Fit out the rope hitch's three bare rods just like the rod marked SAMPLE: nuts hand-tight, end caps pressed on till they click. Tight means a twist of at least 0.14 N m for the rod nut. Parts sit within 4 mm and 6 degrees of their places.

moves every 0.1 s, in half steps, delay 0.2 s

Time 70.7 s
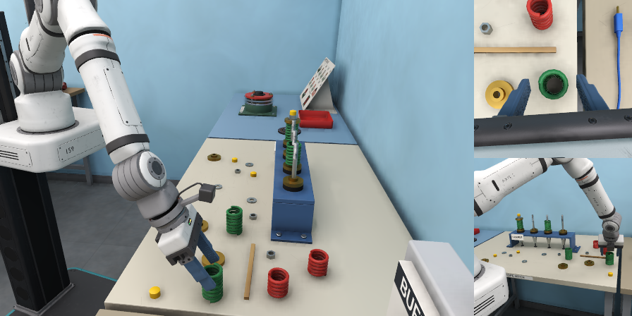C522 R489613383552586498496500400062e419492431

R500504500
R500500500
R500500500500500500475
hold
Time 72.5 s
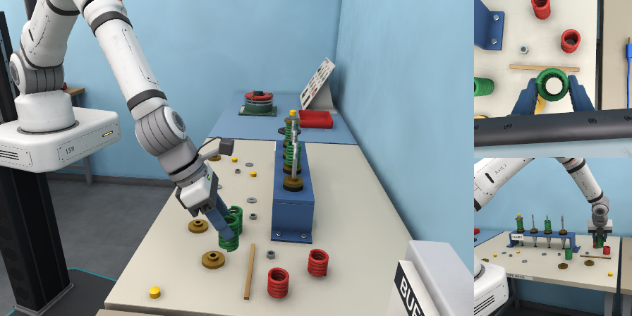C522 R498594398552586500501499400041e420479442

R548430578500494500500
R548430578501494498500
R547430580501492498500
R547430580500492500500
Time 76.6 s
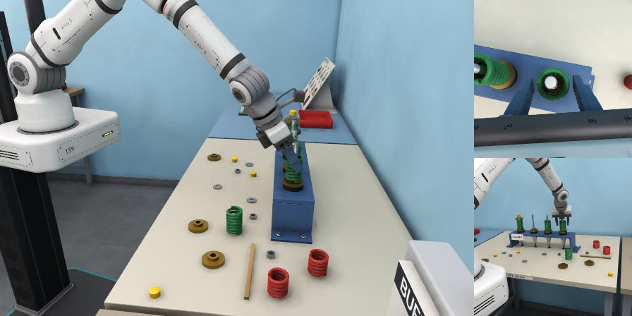C522 R536585451551586507515500401054e437478472

R424500478497474505500
R414520470497456510500
R413542463497438510500
R418552463499428506500
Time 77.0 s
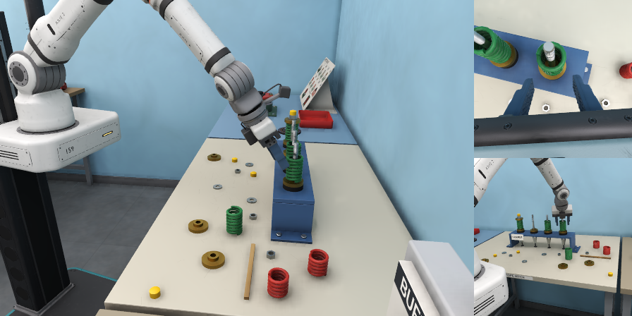C522 R525583449550586510522499403055e431472470

R418556468504426502500
R420554471508430497500
R437556479507446495500
R460558487504466496500
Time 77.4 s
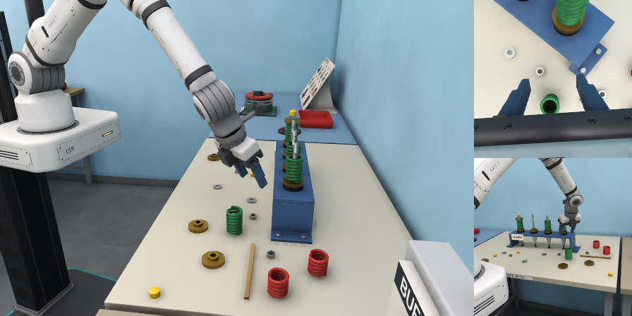C522 R508593442536588530564500423064e429476458

R482548496504484497500
R494532499
R498514499500498500500
R500504500
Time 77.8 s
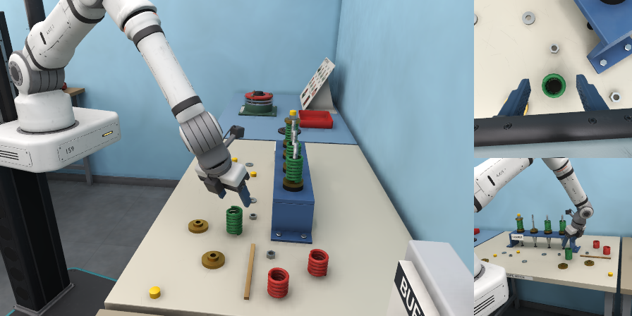C522 R499604438529586542583500444064e431485450

hold
hold
R499508502
R499520502
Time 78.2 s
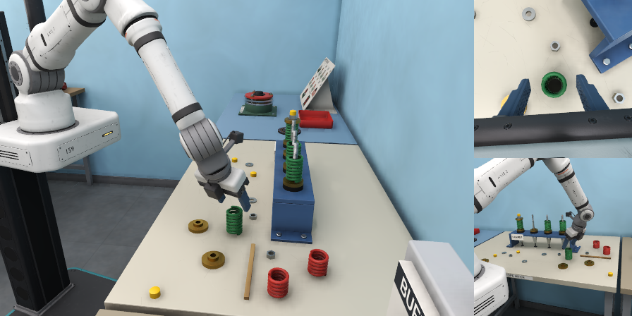C522 R499606438529586543583500444064e431486449

R502536501
R503544499500502500487
R500540500
R499528502
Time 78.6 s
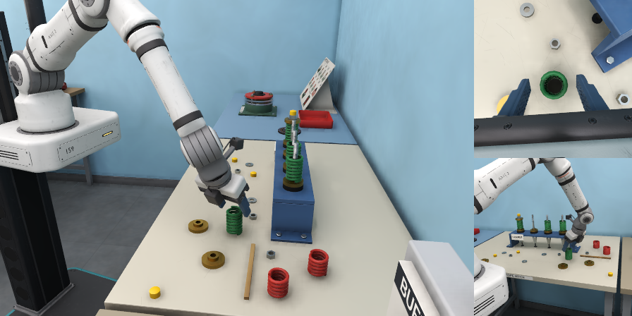C522 R499611438529586543583500444064e432489448

hold
R500504500
hold
R498500499500500500475
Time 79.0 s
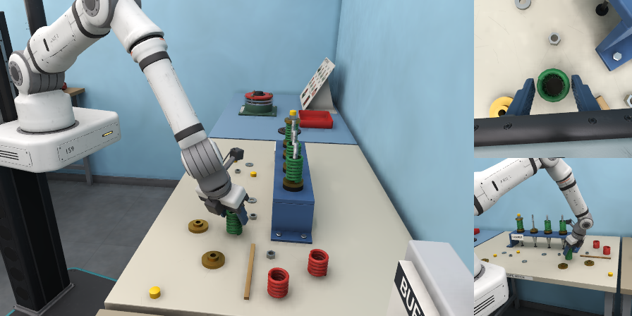C522 R499616439529586543583500444051e434493447

R500498500
hold
hold
hold
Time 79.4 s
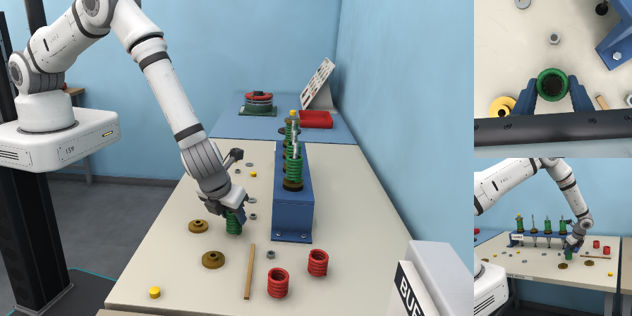C522 R499616439529586543583500444042e434493447

hold
R500486500
R501470503
R507444513500504500500
R515426528500508500500
R531416549500516500500
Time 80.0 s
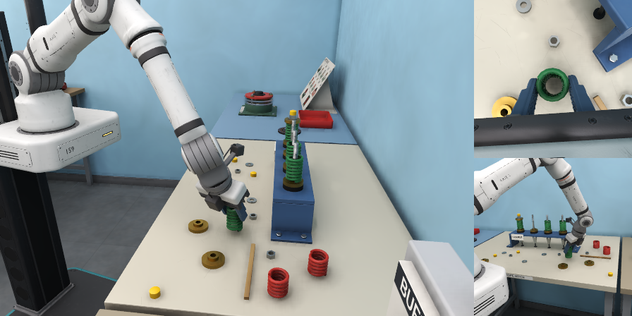C522 R499612439529586542582500443042e434491448

R542420568500522500500
R548422578500524500500
R547424580500524500500
R546422577501526498500
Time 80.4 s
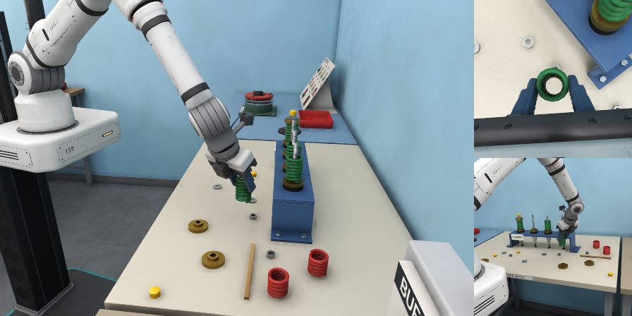C522 R506596450534586538575500434042e431479457

R546422577501526498500
R548422578500526500500
R548424578500524500500
R548424578501524498500
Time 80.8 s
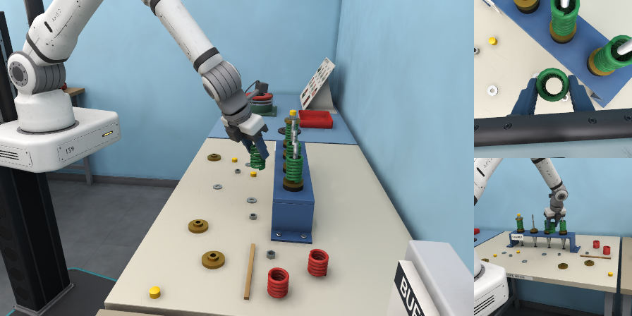C522 R516581466541586532562500421042e429469471

R548424578501526498500
R548424578500526500500
R553426578500524500500
R562440578501518498500
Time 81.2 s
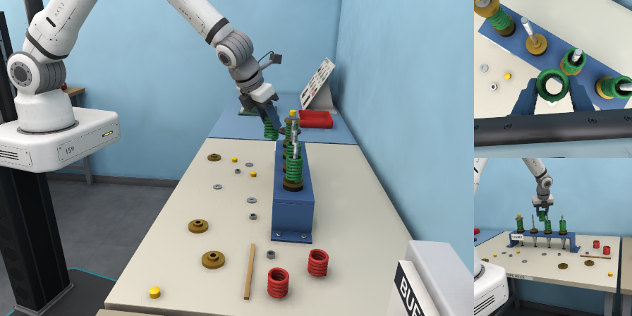C522 R526566482546586524546500411042e426462483

R570460575501514498500
R563504561
R548542542
R526574520
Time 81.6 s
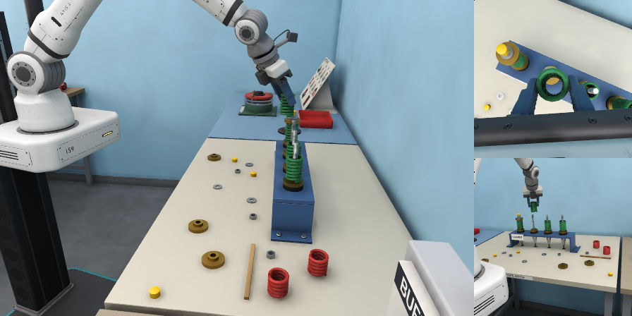C522 R538555498548586518536500407042e427461493

R509584504
R498588499
R496584498
R498564499
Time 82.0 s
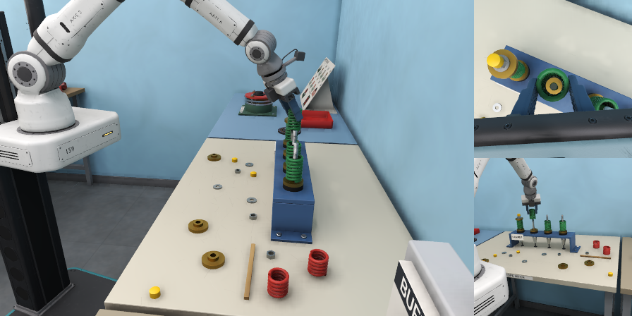C522 R543570501548586518535500406042e435470495

R498542499
R498516499
hold
hold
